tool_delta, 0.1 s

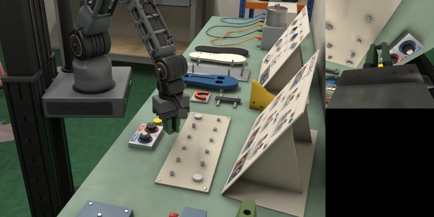R 21 566 968, 1 100 0, -89 1 -45, 14. Base. Camera 1469, 0 46 89, 100 1 0

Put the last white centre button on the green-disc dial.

R471515497500499466493 B500500500
